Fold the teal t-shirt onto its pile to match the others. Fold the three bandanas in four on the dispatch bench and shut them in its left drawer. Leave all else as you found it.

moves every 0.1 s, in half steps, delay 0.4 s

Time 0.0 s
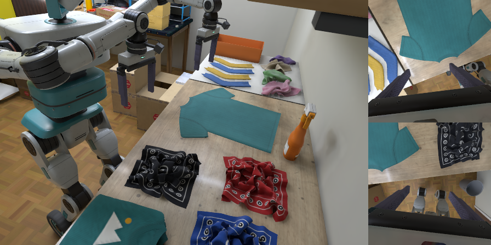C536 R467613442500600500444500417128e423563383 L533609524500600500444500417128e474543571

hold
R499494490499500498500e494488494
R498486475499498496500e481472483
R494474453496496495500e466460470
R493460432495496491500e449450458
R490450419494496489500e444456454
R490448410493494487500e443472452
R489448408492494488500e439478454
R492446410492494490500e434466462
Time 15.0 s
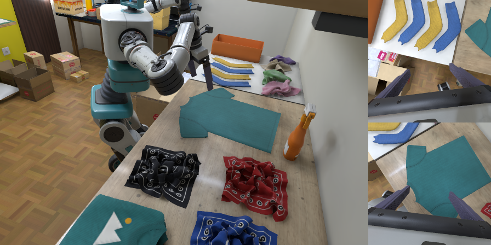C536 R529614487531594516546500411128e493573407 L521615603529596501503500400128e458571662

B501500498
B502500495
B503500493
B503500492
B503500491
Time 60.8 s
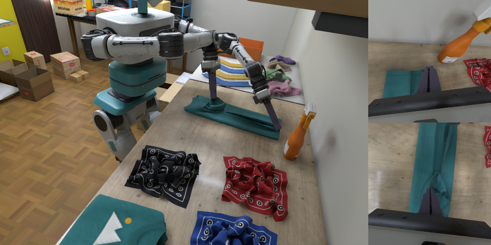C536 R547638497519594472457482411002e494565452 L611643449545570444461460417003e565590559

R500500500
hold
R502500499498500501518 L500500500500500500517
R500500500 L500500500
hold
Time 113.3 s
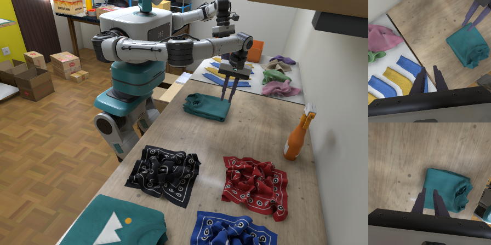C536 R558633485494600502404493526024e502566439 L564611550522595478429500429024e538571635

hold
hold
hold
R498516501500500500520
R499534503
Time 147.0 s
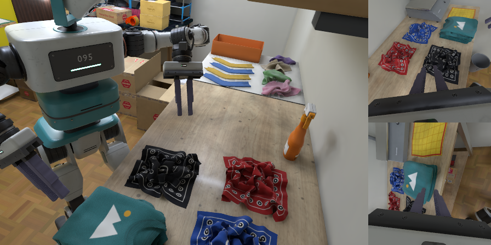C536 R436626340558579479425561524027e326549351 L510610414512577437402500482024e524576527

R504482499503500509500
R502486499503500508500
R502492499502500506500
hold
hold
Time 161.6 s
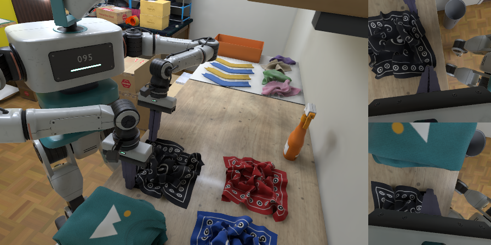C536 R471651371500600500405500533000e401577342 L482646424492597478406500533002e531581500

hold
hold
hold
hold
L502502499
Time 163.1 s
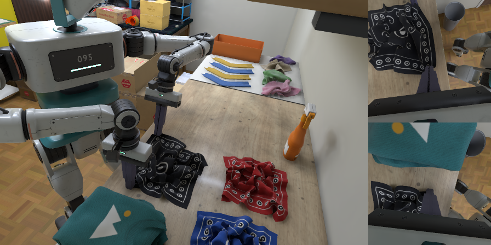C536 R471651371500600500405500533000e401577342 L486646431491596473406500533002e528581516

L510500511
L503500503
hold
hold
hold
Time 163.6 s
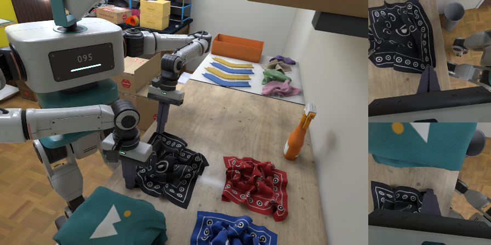C536 R471651371500600500405500533000e401577342 L488646435490595472406500533002e525581523

R497506497
R492506494
R488506491
R483506487
R480506486
R480508486
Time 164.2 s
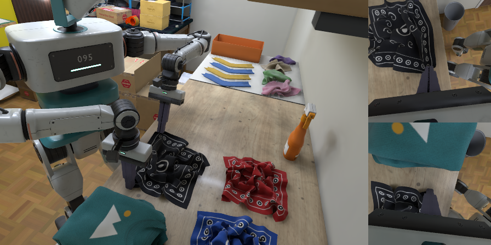C536 R470651371500600500405500533000e401577342 L489646436490595472406500533002e525581523

R481508488
R481508488
R483508487
R485508488
R488508491
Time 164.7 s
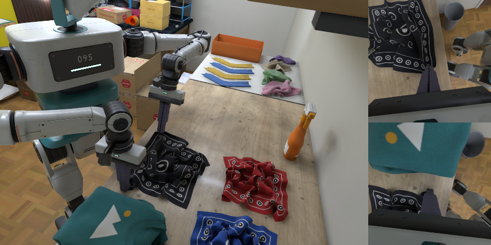C536 R467651368501600500405501533000e397577340 L489646436490595472406500533002e525581523

hold
R495508498
hold
hold
R497496499
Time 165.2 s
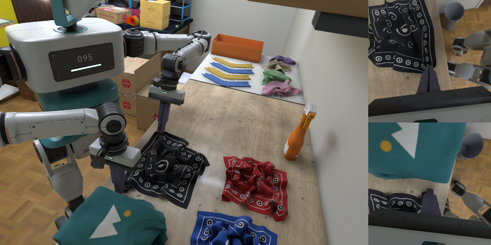C536 R464651366501600500405501533000e393577338 L489646436490595472406500533002e525581523

R496492499
R497488499
R500488500
R500492500
hold
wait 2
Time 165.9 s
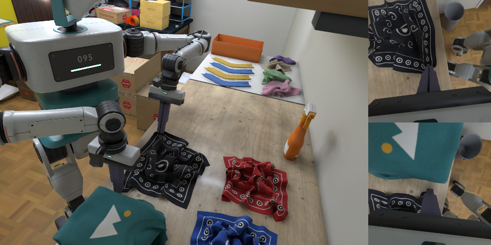C536 R463649365500600500405500533000e393576338 L489646436490595472406499533002e525581523

R502500499492502503526
R504500499485502505500
R506500498481500507500
R506500498479500507500
R504500499479500507500
R504500499483500506500
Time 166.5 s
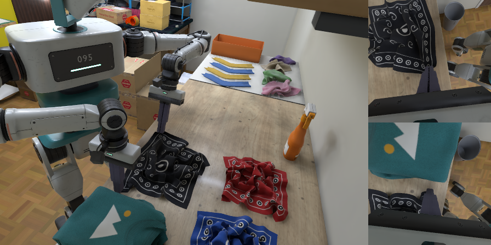C536 R463649365499600496406500533000e394575339 L489646435490596472406500533002e525581523

R502500499491500503500
hold
hold
hold
hold
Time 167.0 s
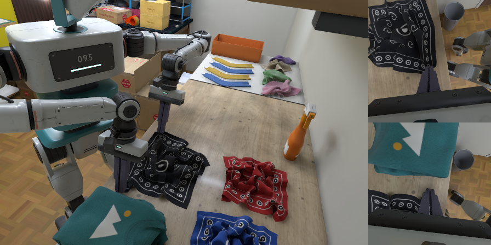C536 R465649365493598480406500533014e403572343 L489646436490595472406500533002e525581523

hold
R502502499
R504506501
R505510502
R503510503
R501510502
R500510500
R500510500
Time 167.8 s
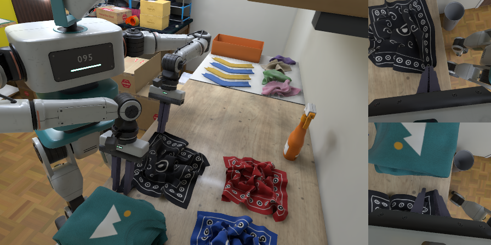C536 R465649365493598479406500533026e404572344 L489646436490595472406500533002e525581523

R500512500
hold
R500510500
hold
hold
R500510500500500500491
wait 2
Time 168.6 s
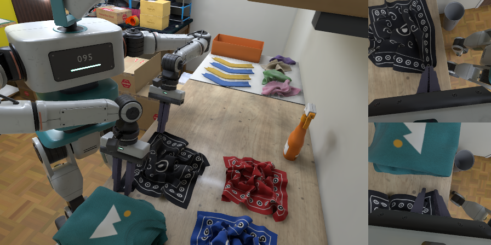C536 R465650365493597479406500533026e405573344 L489646436490595472406500533002e525581523

hold
R500508500500500500492
hold
R498510501500500500496
hold
R497510499503500501497
hold
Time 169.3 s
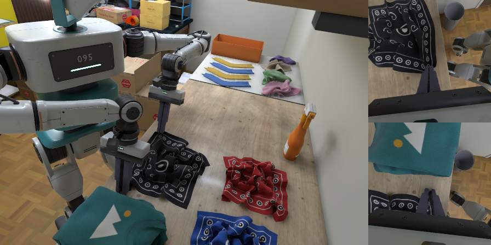C536 R466650365493597479406500533009e405573344 L489646436490595472406500533002e525581523

R497508499500500500500
R497510499
hold
hold
hold
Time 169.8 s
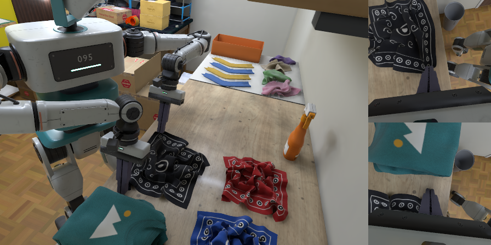C536 R466650365493598479406500533002e405573344 L489646436490595472406500533002e525581523

hold
R499500498 L504490499502500499500
R501488497 L506478498
R505472496 L507468495504500499500
R507458495502500499500 L509460497506500498500
R509446495 L513450495506500498500
R511436494503500501500 L514442493506500498500
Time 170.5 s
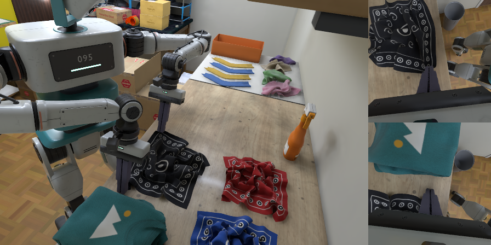C536 R466650365493597479406500533002e405573344 L489645436490596473406500533002e525581523

R513426493 L516432492508500497500
R513420493502500499500 L519424493509500497500
R513412493 L517416494507500495500
R513406493 L515410495502500495500e502458476
R511404496499500496500e497436520 L512406498501500496500
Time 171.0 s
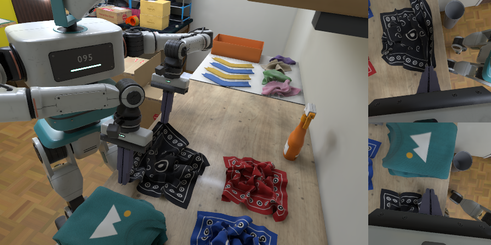C536 R468636364493598481406499533002e405567345 L492631434492597477406500533002e527577519

R510406499498500494500e492428524 L510406499499500496500
R510404499498500494500e492426530 L508408499498500494500
R510404499499500496500e495434534 L508408499498500494500
R510402499498500494500e494434538 L510406499498500494500
R510404499498500494500e495440540 L510406499e490450478
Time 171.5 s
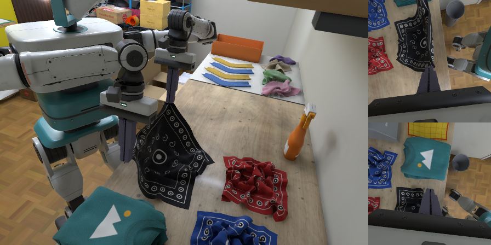C536 R471611362495598481406502533002e405555349 L496607433496598481406502533002e528567511

R510404499498500494500e497442546 L509408497499500496500e481438490
R508408499496502495500e501450546 L511414496498502494500e475432500
R503422508496508495500e499454545 L518430491497510492500e476446504
R497440516496514495500e496460542 L525450487495520493500e484466502
R492460524494522496500e495470534 L531468481494526496500e492484501
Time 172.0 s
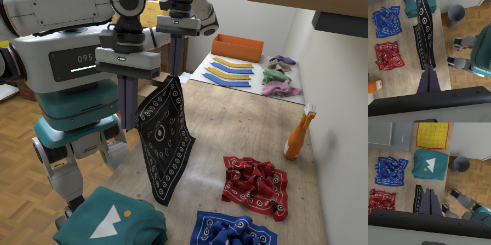C536 R474584362500598480406506533002e403536358 L499581433500598479406507533002e527556505

R486476532494530496500e492472530 L534480477494530496500e499496496
R483482536494534496500e489468534 L536484477494532494500e503502490
R482482538496532495500e489472534 L538484476494532494500e504504488
R482482538496532495500e492478530 L536484477494532496500e500498489
R481484536496534495500 L536484477494532496500e497492491
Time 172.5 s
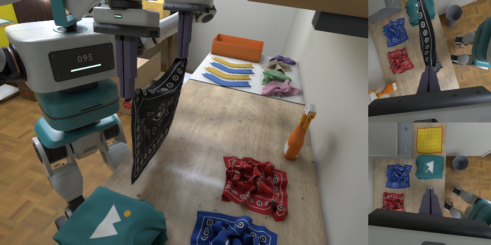C536 R473567366501597476411512545002e402525369 L505566429500597476413512547002e522544505

R481484536497534497500 L536482477494532494500e498492488
R481482536495532498500 L534484477494532494500e500496483
R481482536494532496500 L534484477494532494500
R482482538494532496500 L536484477494532494500
R481484536496532495500 L535484479496530495500e495490479
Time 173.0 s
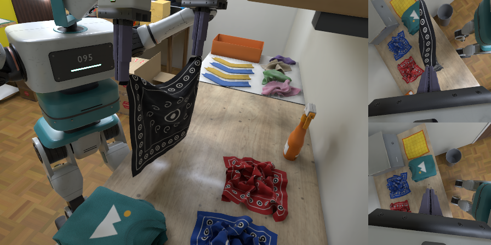C536 R468563376497596472431519570002e400518378 L515561423496596471432518571002e522543502

R484486533497530497500 L531486481496528495500e491484482
R485486529497526497500 L528484482494526496500e493488481
R486486526497524497500 L524488485496522495500
R489490523497520497500 L521492486496518495500
R491492518497516499500 L517492488497516497500
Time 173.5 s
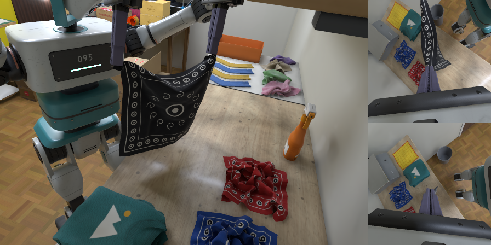C536 R463558386492595469455525586002e399513386 L525557417491595469456524586002e522542496

R492492513497512499500 L514494491497512499500
R495496510497508499500 L512494498502512499500
R499500504500504500500 L511492500
L508492504508510504500
hold
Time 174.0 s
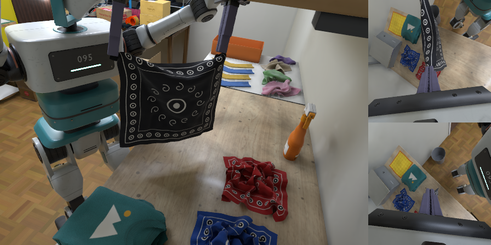C536 R460555393488594468473528592002e399512393 L530554413490593465472531591002e521540491

hold
hold
hold
R504502499
hold
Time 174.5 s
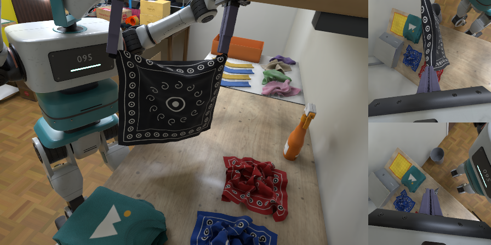C536 R459554394487594468476529593002e399511394 L531554412491592463474534590002e521541492

hold
R504502499
hold
hold
hold
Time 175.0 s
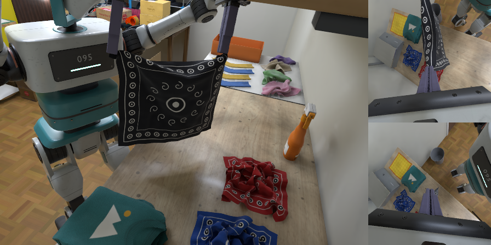C536 R459554394487594468476529593002e399511394 L531554412491592463474534590002e521541492

hold
B500500501
B500500507
B500500517
B500500528
R506500504 B500500538
R505498509 L517480517 B500500547
L512482517 B500500554
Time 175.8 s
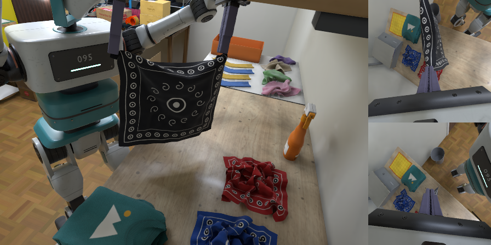C536 R460555394488594467474529592002e400511394 L531555413491593465475532591002e521541492

B500500561
L498498501500498500500 B500500567
R500500500 B500500572
B500500576
R501500502 B500500578
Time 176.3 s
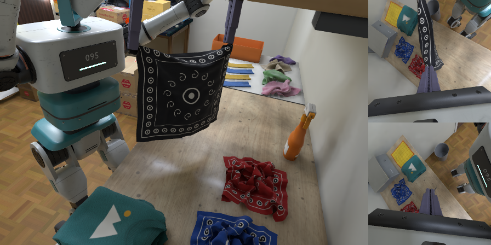C536 R473554407494594466457529586002e414511395 L539554441494594465458530586002e512539513

B500500580
B499500580
B499500578
B500500575
B501500572
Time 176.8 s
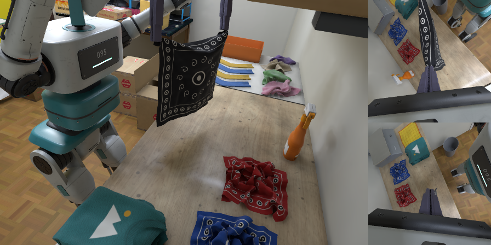C536 R484555428503594465436529572002e428512400 L540554477504594465437529572002e498540537

B500500567
B500500560
B500500552
B500500545
R501500497 L501500497 B500500536
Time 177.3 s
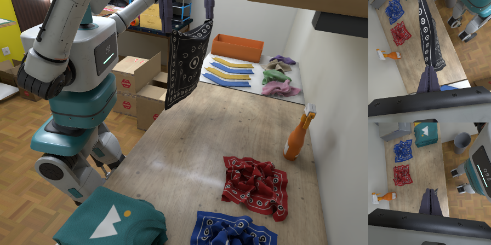C536 R491555455514594468417529549002e447512413 L528554519515594468418529549002e466540565

B500500526
B500500516
R501500497 L503500497
hold
hold
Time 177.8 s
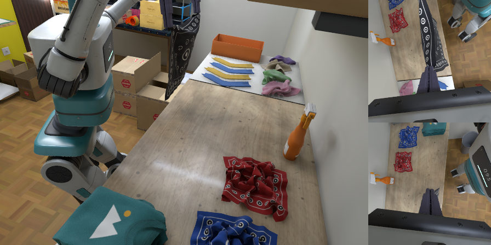C536 R490555468518594470411529536002e454512419 L517554537519594471411530536002e451539573

hold
hold
hold
hold
hold
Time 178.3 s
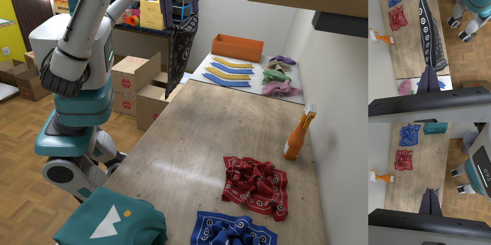C536 R490555470519594471410529534002e455511420 L516554539520594471411529534002e448539574

hold
hold
hold
hold
hold
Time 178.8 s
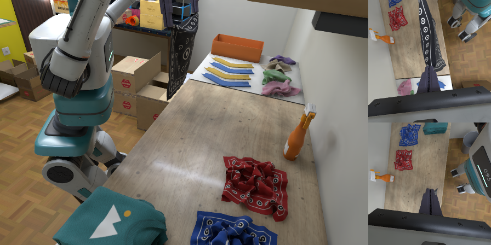C536 R490555470519594471410529534002e455511421 L516554539520594471411529534002e448539574

hold
hold
hold
hold
hold
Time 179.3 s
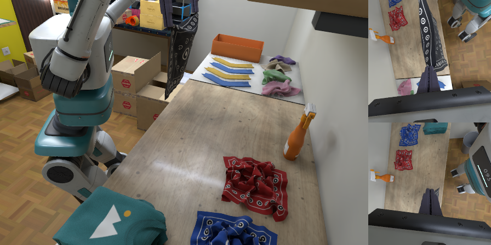C536 R490555470519594471410529534002e455511421 L516554539520594471411529534002e448539574

hold
hold
hold
hold
hold
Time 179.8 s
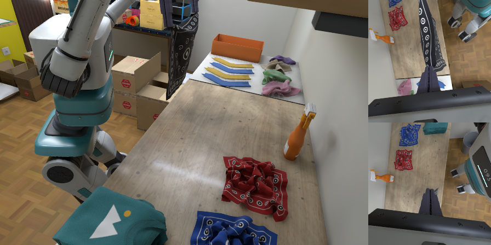C536 R490555470519594471410529534002e455511421 L516554539520594471411529534002e448539574

hold
hold
hold
hold
hold
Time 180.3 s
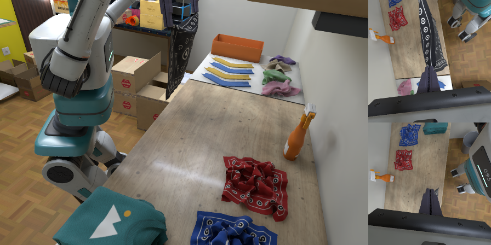C536 R490555470519594471410529534002e455511421 L516554539520594471411529534002e448539574

hold
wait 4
R498508501 L498508501
R498516501 L497516503
R499524503500498500500 L495524504
R498528505 L496530506500498500500
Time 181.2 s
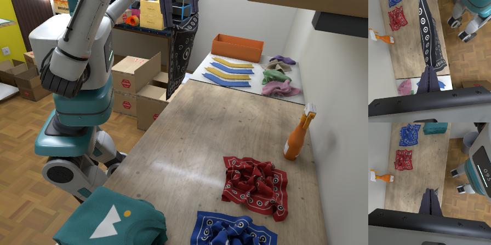C536 R490555470519594471410529534002e455511421 L516554539520594471411529534002e448539574

R496536506 L494538506
R495544504500498500500 L492542507498498501500
R496552506 L490552508498496501500
R498556505501498497500 L493558509
R511554500 L506558504e486524520
